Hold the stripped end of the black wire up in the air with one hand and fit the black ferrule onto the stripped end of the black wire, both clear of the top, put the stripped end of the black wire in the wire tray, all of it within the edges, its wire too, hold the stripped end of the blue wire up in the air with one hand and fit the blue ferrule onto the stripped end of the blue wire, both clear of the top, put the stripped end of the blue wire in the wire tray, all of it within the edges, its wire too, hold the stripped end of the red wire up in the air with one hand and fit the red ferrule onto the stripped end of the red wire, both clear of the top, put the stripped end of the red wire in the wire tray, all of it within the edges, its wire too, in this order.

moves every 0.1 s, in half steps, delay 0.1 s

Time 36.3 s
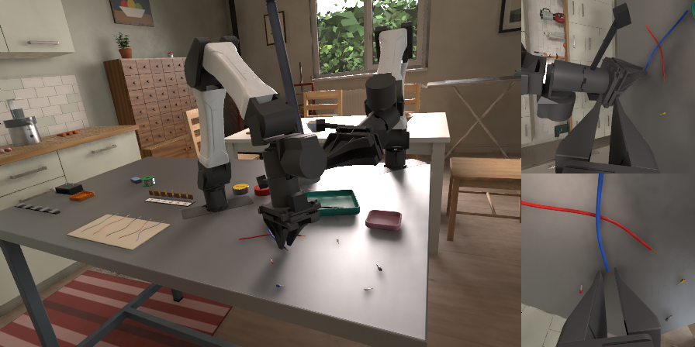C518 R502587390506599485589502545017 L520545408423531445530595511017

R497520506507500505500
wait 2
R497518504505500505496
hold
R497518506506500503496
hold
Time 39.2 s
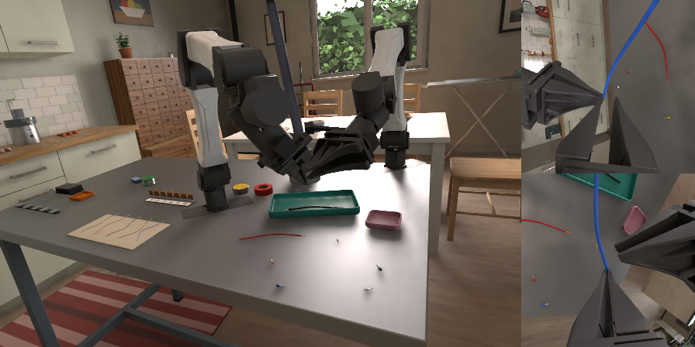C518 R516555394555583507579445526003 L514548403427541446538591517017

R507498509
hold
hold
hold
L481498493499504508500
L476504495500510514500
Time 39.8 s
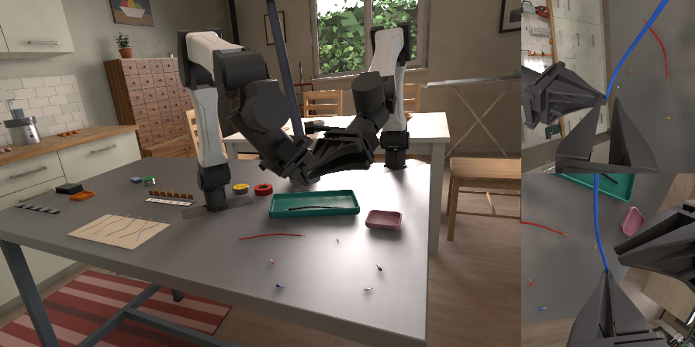C518 R516556394556582508578444526003 L514548403427541446538591517017

L472504496500512516500
L470504498498514518500
L472502498498514518500
L474500499
L482512496499508508500
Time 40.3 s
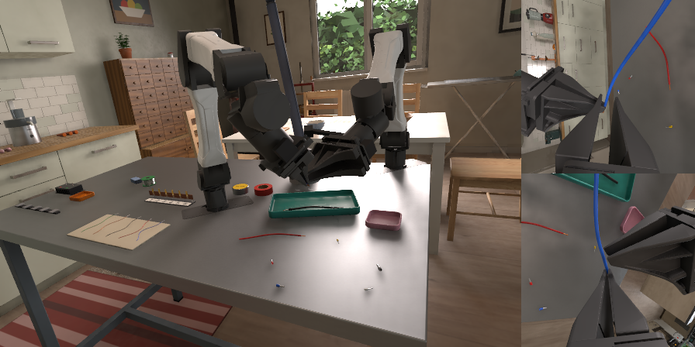C518 R516556394556582508578444526003 L511549402423537449534593515017

L491522495502502500500
L497524496
L497518496502500498500
hold
hold
L497516496502500498496
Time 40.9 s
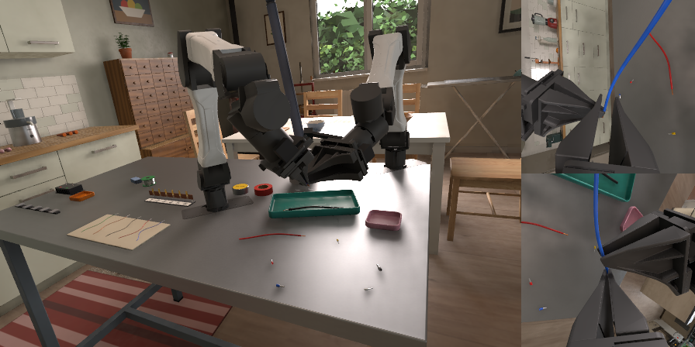C518 R516556394556582508578444526003 L510550402421535450533593514017

hold
L497516496502500498497
hold
L497516496502500498497
hold
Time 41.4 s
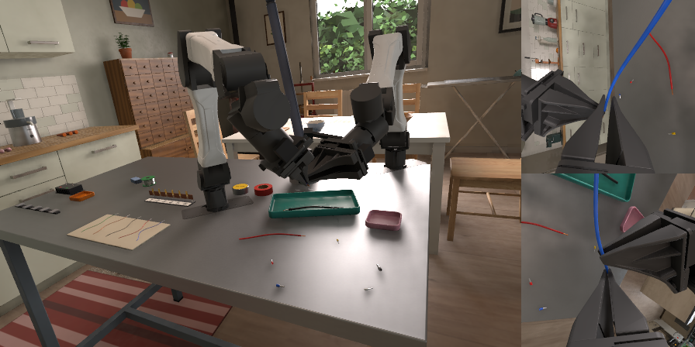C518 R516556394556582508578444526003 L510550402421535450533593514010

L497516496502500498497
hold
hold
R504490503497502496515
hold
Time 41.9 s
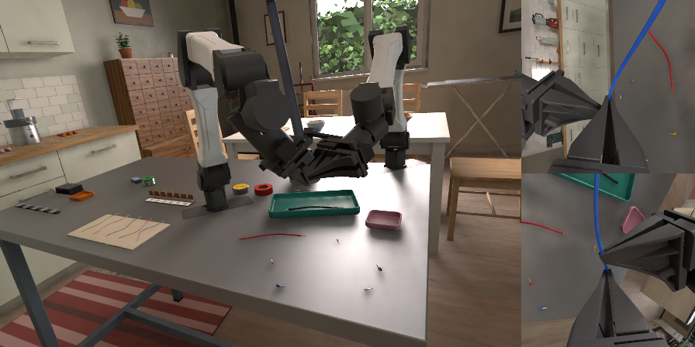C518 R516556394556582508578444526003 L510550402421535450533593514002

L497516496502500498506
hold
R501490504501502496500 L499510496
R494488503506498499500 L498496498498500502500
R481486504508494503500 L498490498
R466480501507488509500 L498488498
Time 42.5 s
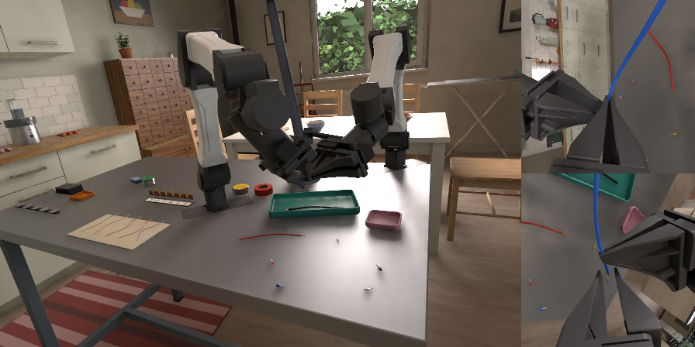C518 R516556394556582508579444526018 L510550402421535450533593514003

R448476481496478516500 L500480500496500501500
R429480454483462522500 L502466500494502501500
R423494429466446530500 L507468507494506497500
R423516411453430536500 L516482518498512488500
R432540402446420539500 L532494531501522478500
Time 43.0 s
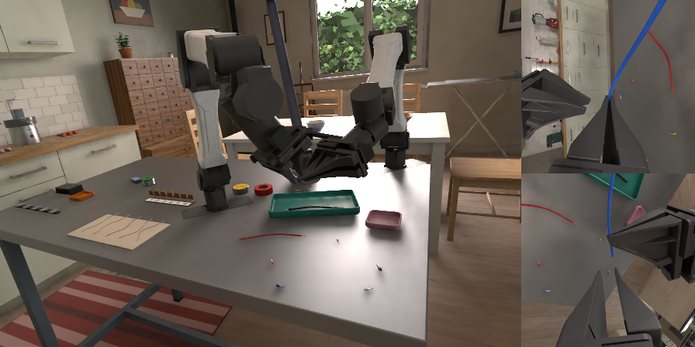C518 R510551389551586509578450538018 L510550402421535450533593514003

R440554393446416543500 L553498541504530468500
R446568392448416543500 L574492546507536467500
R449580396454414544500 L592484551507540465500
R461588398458416545500 L601476560508542469500
R472594393460418541500 L604470568509544475500
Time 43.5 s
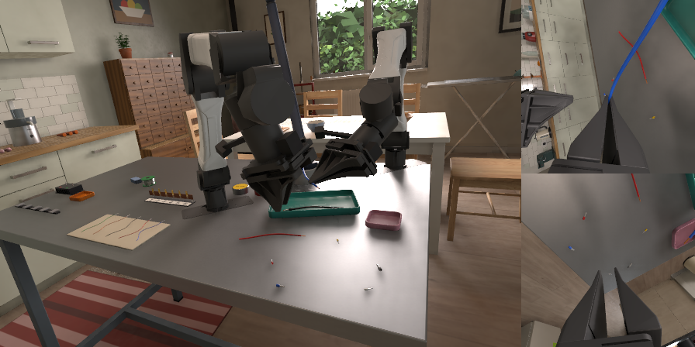C518 R501559373531595501560480577018 L518554406422550461549586513003

R484602397463426537500 L603476574513546480500
R492610410470438530500 L601492574520546485500
R496612439481454524500 L598496570521544491500
R497610475494472515500 L590492563520540499500
R498594502503486510500 L580492549
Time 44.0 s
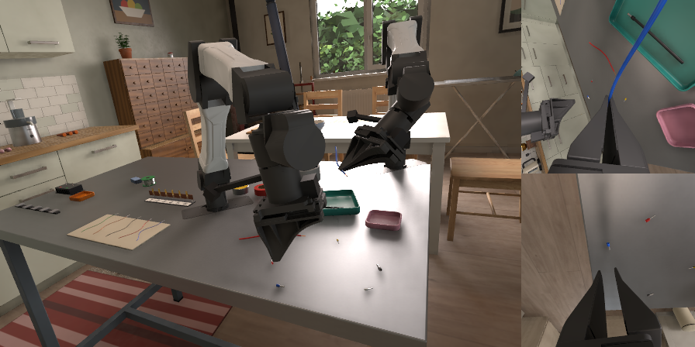C518 R498574359514599492529504596018 L536552413424562481562578508003

R498570516507494507500 L566496533514522504500
R498546516 L548500517509512505500
R501532510503496504500 L528498500505506505500
R501524508503496504500 L515498490503502504500
hold
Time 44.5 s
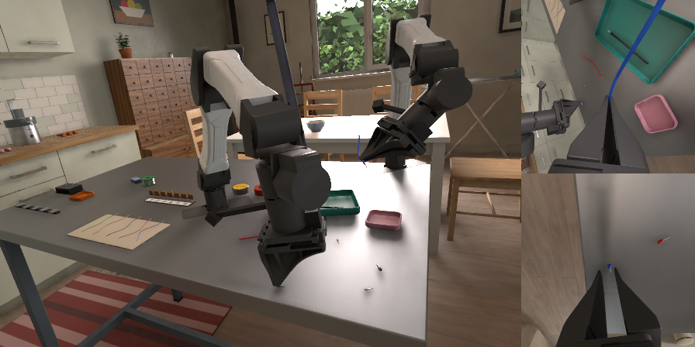C518 R497585361511599495525502597018 L548551418423563492562578506003

hold
hold
L503500494502500502500
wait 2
R508524501504504499500
R512530498505510495500
R515532496505514493500
R515532496
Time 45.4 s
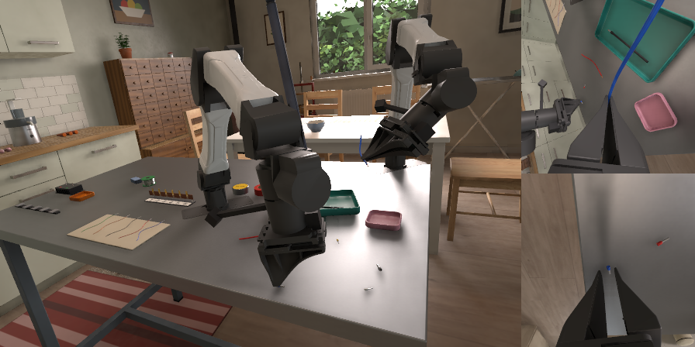C518 R497585361511599496525501597018 L548551418422562492562578506003

R508528499504508497500
R501526504506502501500
R499524506508500503500
hold
hold
R499522506506500503496
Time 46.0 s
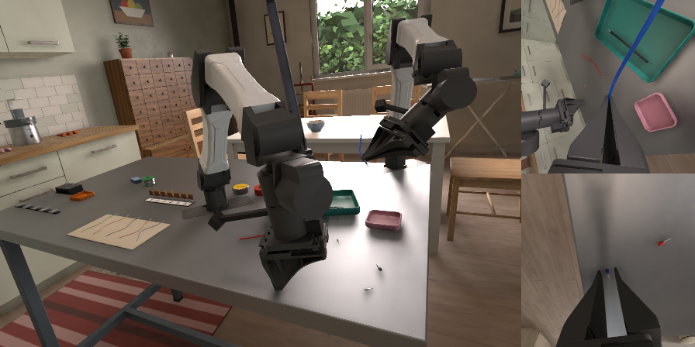C518 R497587361511599497528500596018 L548551418422562492562578506003

hold
R499522506506500503496
R497522506508500503496
hold
R497522506508500503497
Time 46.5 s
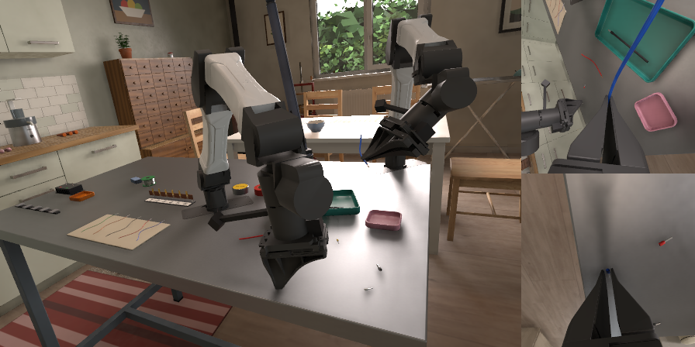C518 R497587361511599497528500596009 L548551418422562492562578506003

hold
R499522508508500503497
hold
hold
R502486514506504499506 L499496496503504504500
R506450519504510497500 L497494496505506505500
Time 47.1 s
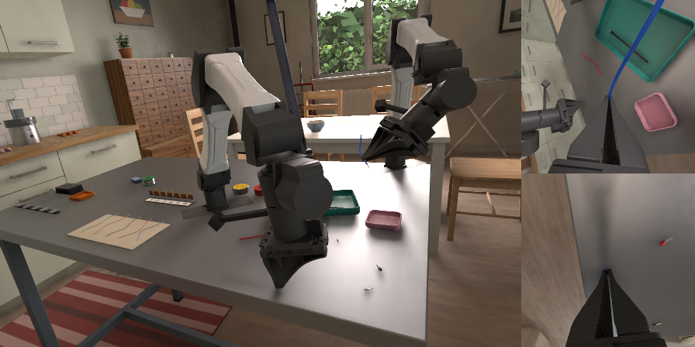C518 R497587361511599497528500596004 L548551418422562492562578506003

R519416523503524490500 L495492493
R536388519498542482500 L495494491503504504500
R565376513491562464500
R589380512486578452500
R602394520489584444500
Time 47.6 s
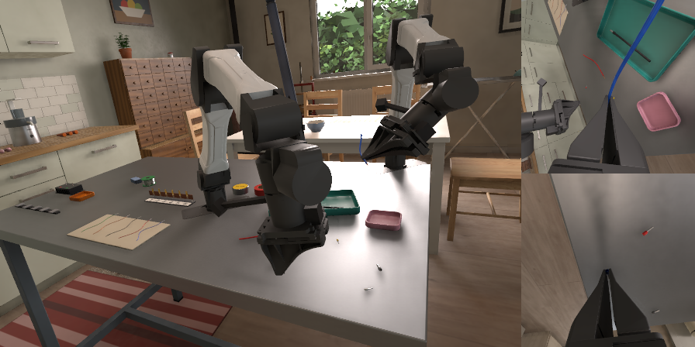C518 R499580363514599496540498592004 L548551417422562493561579505003

R610412525494584441500 L499500496
R611428533502580438500
R608436539509578437500
R606436538513574433500
R606430536515572431500
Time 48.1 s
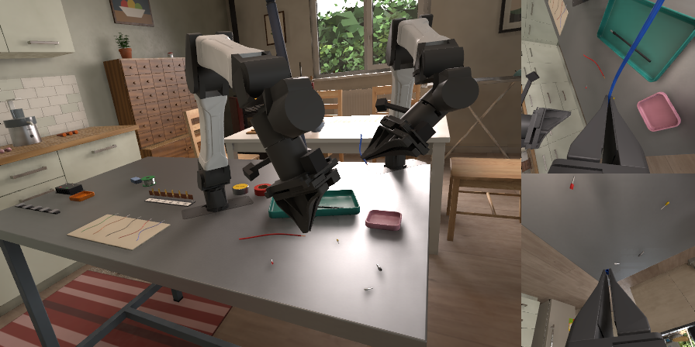C518 R513565368536592482573485566004 L548551417421562493561579505003

R606424538518568430500
R604422540520564428500
R601422544526560427500
R597424547530556425500
R592424551534552424500
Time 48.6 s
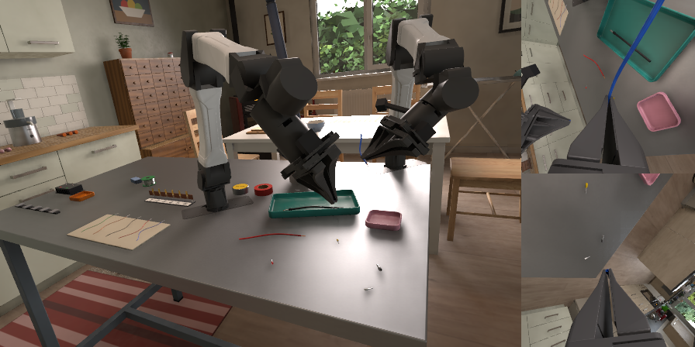C518 R527557376556579473582453533004 L548551417421562493561579505003

R585424556536546424500
R579424561540542425500
R572426564540538427500
R562440565539534435500
R552458565534528446500
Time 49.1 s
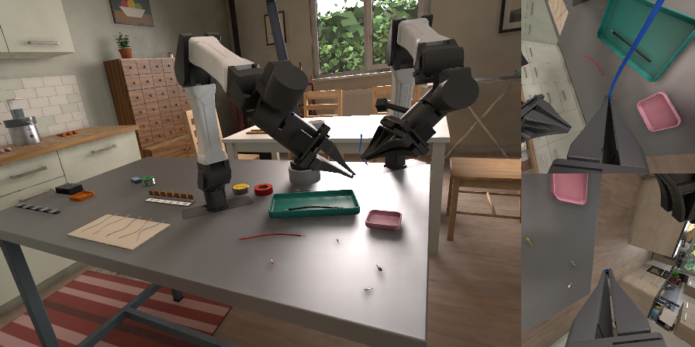C518 R538550387573562471564423498004 L548551417421562493561579505003

R544478564525518461500
R534494559515510476500
R526504550508502489500
R515508538501498496500
R507504523
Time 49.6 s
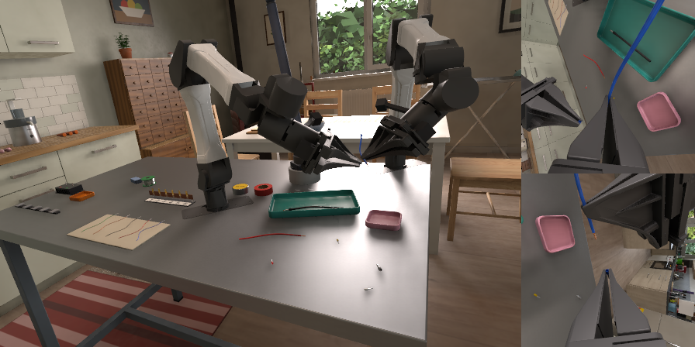C518 R545550400581553474548415479004 L548551417421562493561579505003

hold
hold
hold
R507490507501502496500 L494486503505500509500
R513490512506502497500 L489476507508500513500
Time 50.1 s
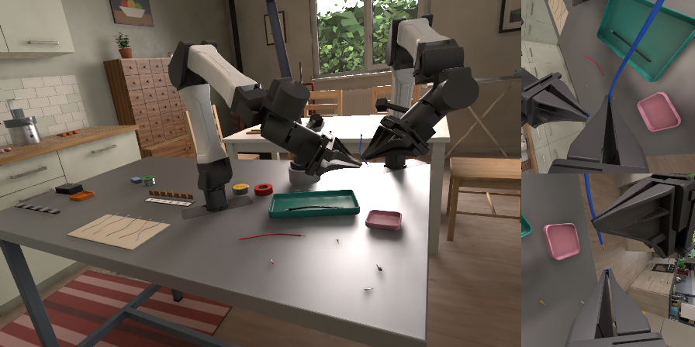C518 R546551402581553475549415479004 L548550417421562493561579505003

R516490514509502495500 L487470510510500515500
R516488514511502495500 L487470510510498515500
R515490512 L487470510512498516500
R515490512509502495500 L488470511512498516500
R514490514509502495500 L488470511510500515500
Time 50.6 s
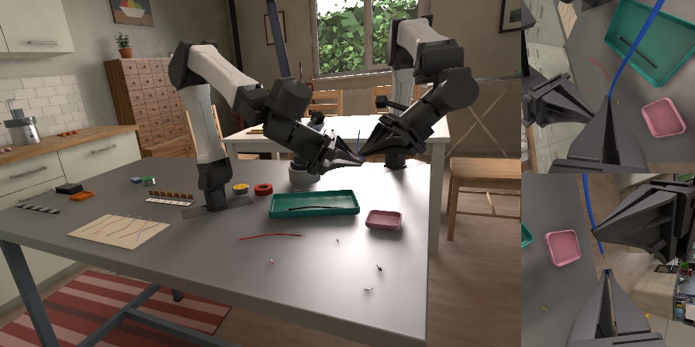C518 R547551404582553478548416476004 L546548418418557495557582508003

R514490514509502495500 L491474509510500513500
R513492512504500497500 L495482505505500509500
R509494507500498498500 L500490502502500502500
R507494505 L502494500500500500500
hold
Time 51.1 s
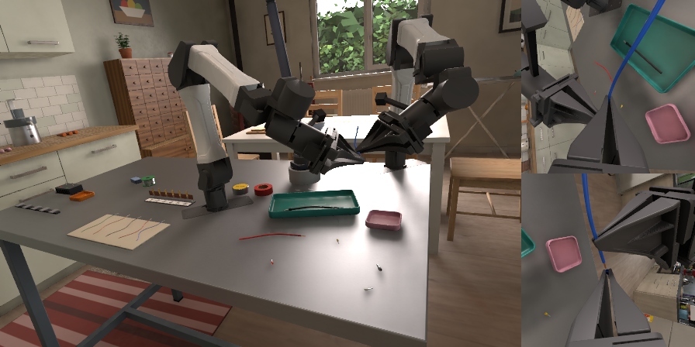C518 R548550406582553479547416473004 L545546418416554497553584510003

hold
R505492511494490497500 L502498498503496496500
R504490515490484497500 L503500496503494494500
R503490510492488497500 L503498496503496496500
R504492503496494497500 L502494498500498500500
R502492498498498498500 L500494500
R504492499498500498500
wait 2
R504488513497488496500 L500492500502496500500
R505486521495482493500 L498490500506494501500
R504486517497486494500 L500492500504496501500
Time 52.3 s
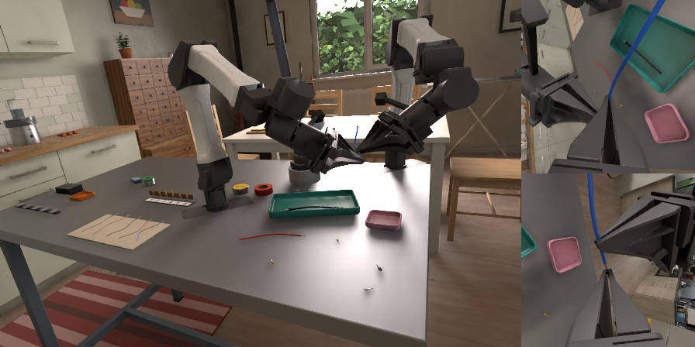C518 R548550407583553480548416476004 L545546418416554497554584510003

R503490506497494496500 L500494500500498500500
R502492498
R503492496498500498500
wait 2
R503490504501498496500 L502496488494496499500
R507486511505496495500 L501500476490494497500
R507484521507492493500 L503502464487490494500
R508482531511488491500 L504504454483488494500
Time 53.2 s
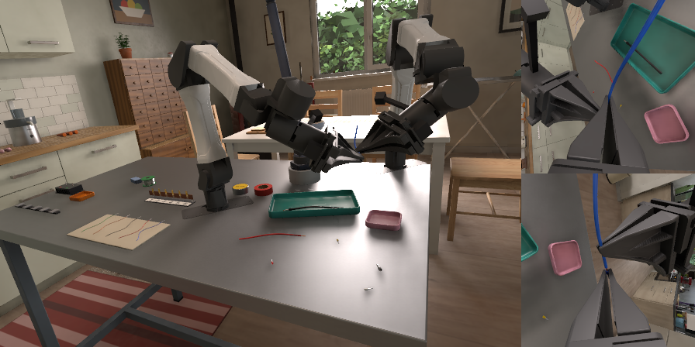C518 R549550408584552483548415477004 L545546418416554496554584512003

R508478545515480490500 L508508441477486491500
R510474562518474488500 L514510429469484488500
R510472576520468487500 L517514420465484487500
R508470588522462487500 L520514412459482486500
R510470592522460487500 L520514408
R509470596524458487500 L521514406457482486500
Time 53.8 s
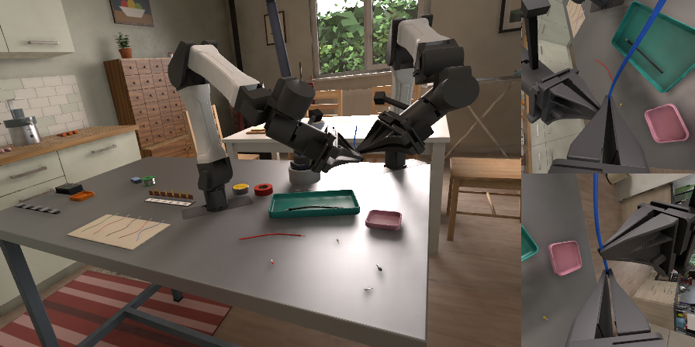C518 R549550409584551484547415477004 L546547417417555495554583514003

hold
R508472588522462487500 L518512414459484486500
R504482543511482491500 L507502450476492495500
R500492498500500498500 L498492488492498501500
R501492490498504498500 L497490494494500501500
R501492494500502498500
L499496490
L499496490
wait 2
R505488511501492496500 L504500482484500496500
R505486525503486494500 L508504473476500495500
R508482547507476491500 L512510455469498492500
R507476570512466487500 L519514436461494489500
R508472590518458486500 L523516416455488486500
R508468608524450485500 L527518401452484483500
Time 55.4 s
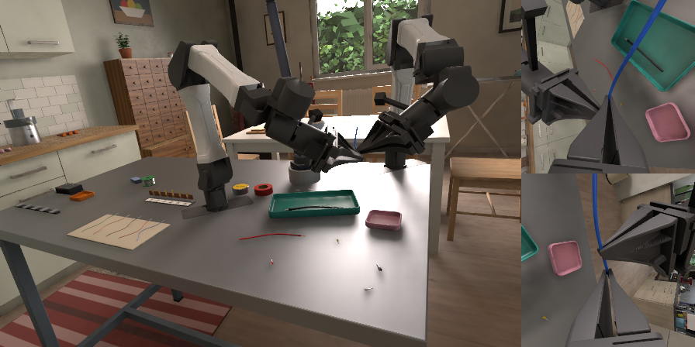C518 R549550408584551484548415477004 L546547417417555495554583511003

R507466616526448483500 L528518395452482483500
R506466618 L529516393450480483500
R504466618526448483500 L529516393
R505470600522456487500 L525512406457484486500
R502480547511478493500 L510502453476492495500
R501492494498500498500 L496490497494502503500
R500492486496504499500 L495488505497502504500
R502492488
hold
L500494502
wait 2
R503492494496500497513
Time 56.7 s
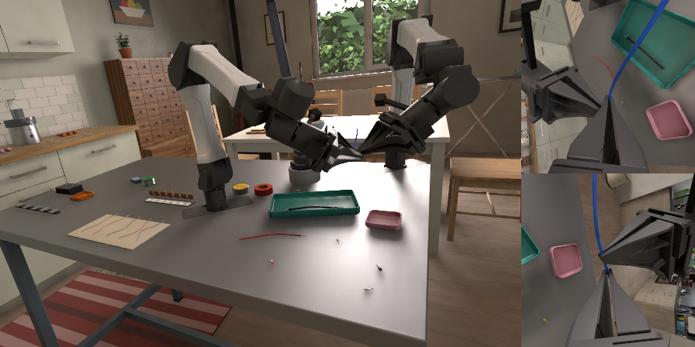C518 R549549409585551485547415477004 L545546416416555494554584510003

hold
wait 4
R494482499498496498500
R485474504498494500500
R467476508497490504500 L502494500498500500500
R443484504494490511500
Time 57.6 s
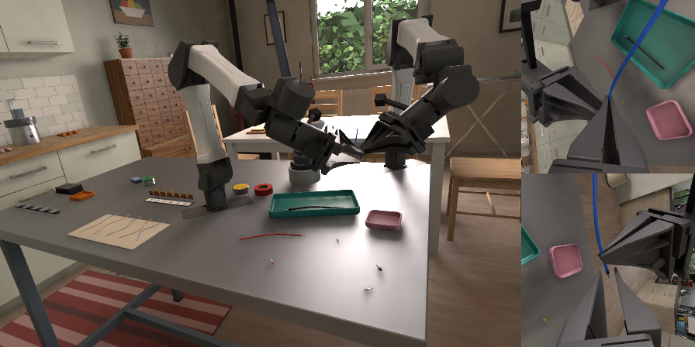C518 R548549409585551486547415477017 L545546416416555494554584510003

R412500478484494526500 L500502500498502498500
R384520446476500543500 L502510500497506496500
R369532422466502558500 L508520503489512490500
R361536411461504567500 L511528506480520485500
R358540414460500573500 L503538508465534475500
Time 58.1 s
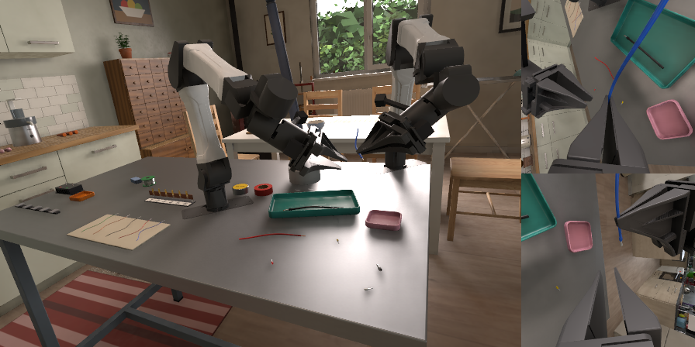C518 R535551402577561481558421482017 L545547417417555495554584508003

R355544422465498578500 L490544511450548469500
R352548432473494581500 L469548518438562465500
R347550441481492582500 L454552524434572465500
R341546448487488583500 L448554525432576465500
R336542456491484584500 L447554519432578467500
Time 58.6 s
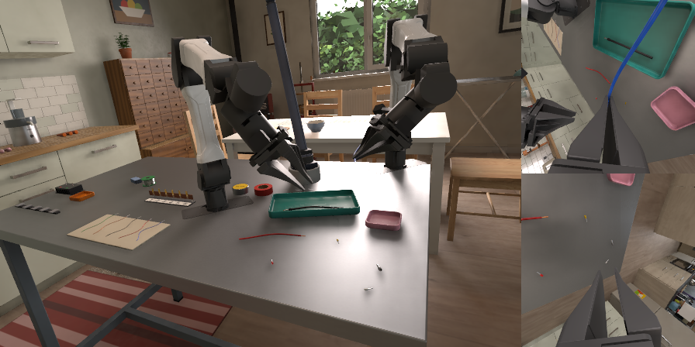C518 R516555388553577464581442494017 L543551419423563498562575478003

R333538463497480582500 L444552511427578470500
R337536470501478579500 L439550502425578474500
R346534477506480573500 L436550499425578476500
R361530481510482564500 L430550497424580480500
R387524487511486550500 L430560499426582480500
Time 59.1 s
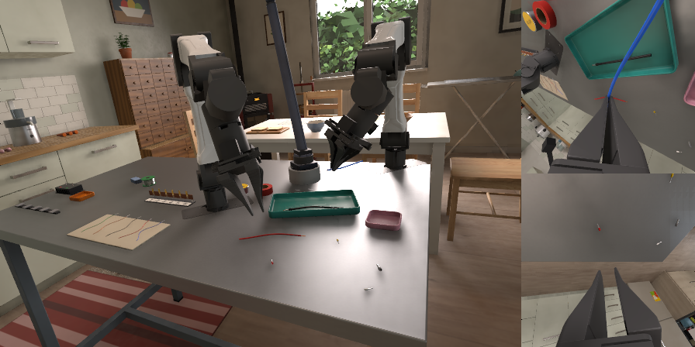C518 R488562378517591462598483502017 L530559427436576505547545424003

R415518489509490538500 L431568505430582480500
R443510490507494523500 L426574508432580483500
R467504491504498513500 L422580512433578485500
L422590522441572488500
R487498492 L426596526451562489500
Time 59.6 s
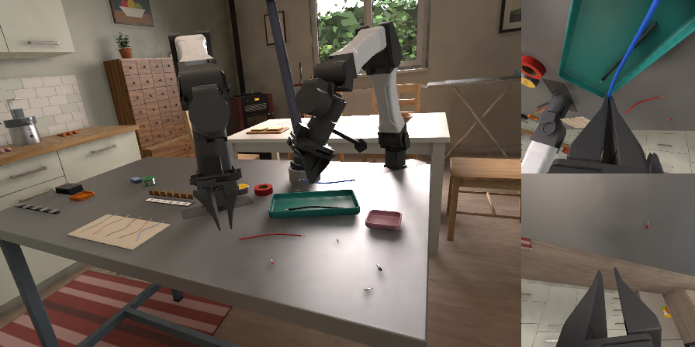C518 R475566376500594466600502506017 L516566432445583503507509401003

R489498492501502504500 L446598527469546492500
L470592524483528492500
L495580520495514491500
L512564516501504490500
L513546510
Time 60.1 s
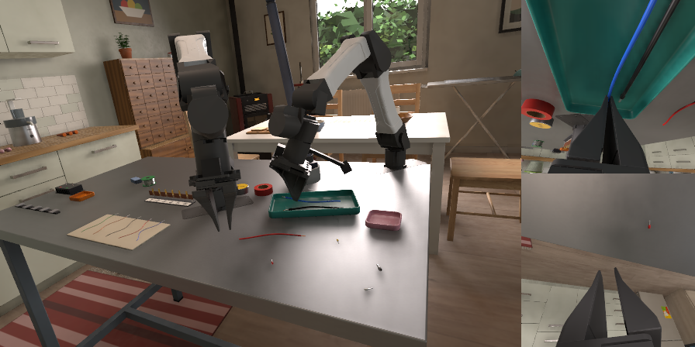C518 R475566376500594466600502506017 L507580439450587504480493402003

hold
L504528503
hold
hold
L504526503501502496514
hold
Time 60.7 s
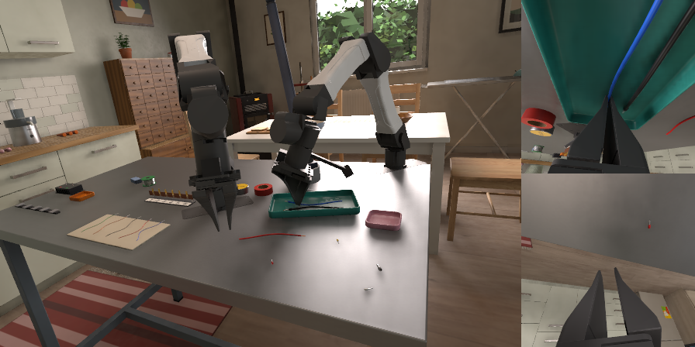C518 R475566376500594466600502506017 L508583440452587505480494402003

hold
hold
L504522503
L511492506
L519458511505502495500
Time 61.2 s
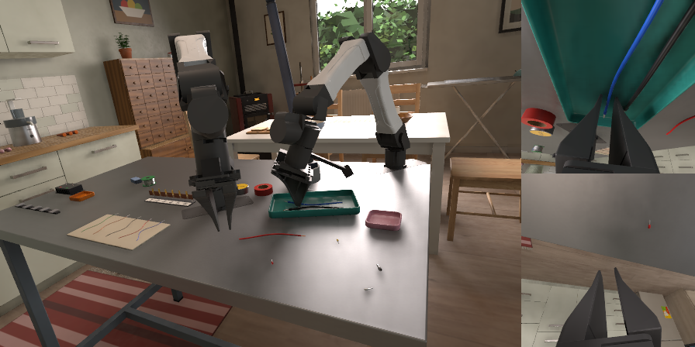C518 R475566376500594466600502506017 L508583440451587505480495402017

L528446518512506487500
L534442521519510478500
L519432507521514481500
L509438491522518483500
L511464479526520483500
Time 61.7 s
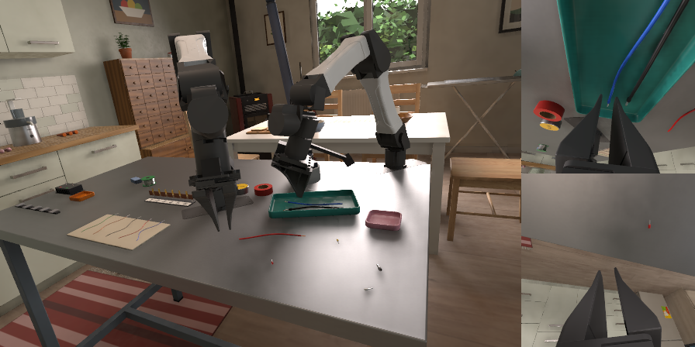C518 R475566376500594466600502506017 L510577441456589509478499402017

L514486470528520484500
L521496466528520486500
L519500466528520490500
L514502459524522499500
L505510448519522507500
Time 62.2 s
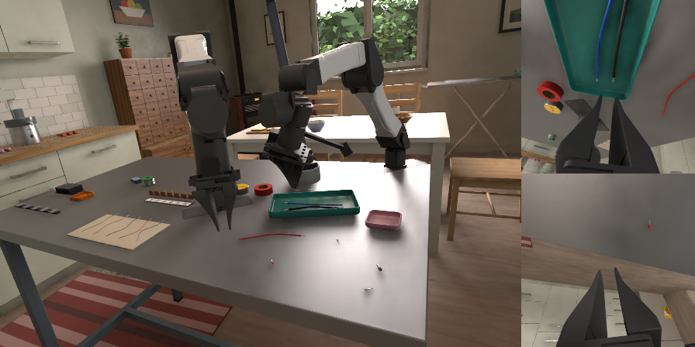C518 R475566376500594466600502506017 L507568433459589519470506405017

L487530414505522521500
L468552379490520533500
L461580370483514534500
L458600377480508530500
R491498495 L462596408483504522500
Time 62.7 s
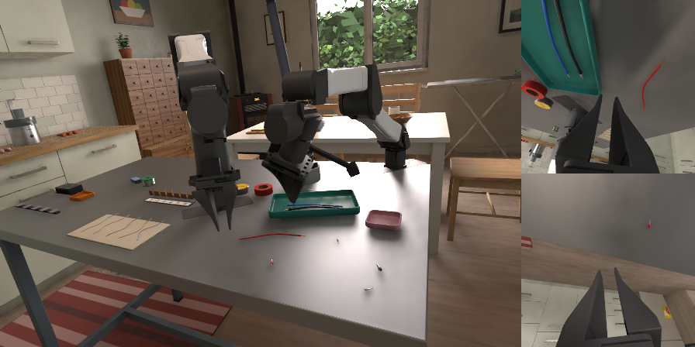C518 R475566376500594466600502506017 L504568416451585522461502408017

L468580441488502515500
L478548469492502511500
L489536490499502506500
L498530500504502503500
L501522504504502501500
